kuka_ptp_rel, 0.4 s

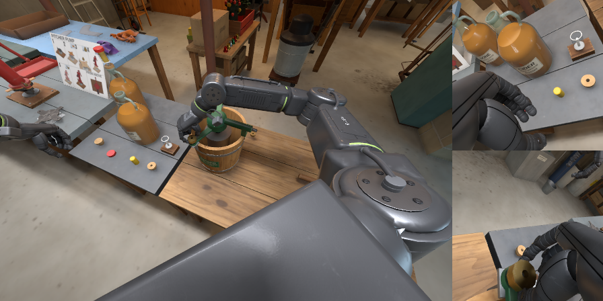R joints 68 44 -71 109 86 -62 -16, 472 -65 267, -1 0 -100, 24 97 0, 12, tips 2 22 103, 18 55 105, 6 38 58, -8 34 53, -18 33 48. L joints 109 58 -114 90 99 -59 5, 561 300 313, -22 8 -97, -88 42 23, 23, tips 13 -21 105, 18 -56 106, 4 -57 106, -11 -57 103, -23 -59 92. Torso joints 754. Base. Camera 118 -30 691, 50 -25 -83, -44 -90 0

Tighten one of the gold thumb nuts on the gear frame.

R: PTP_REL {A1 -0.03, A2 0.02, A3 -0.03, A4 0.09, A5 -0.08, A6 0.04, A7 0.07}
R: GRIP(11.4)
R: SET_thumb({thumb_x -2.1, thumb_y -15.8, thumb_z 2.6})
R: SET_index({index_x -3.5, index_y 15.8, index_z 3.9})
L: PTP_REL {A1 0.03, A2 0.07, A3 0.00, A4 0.08, A5 -0.02, A6 0.00, A7 0.01}
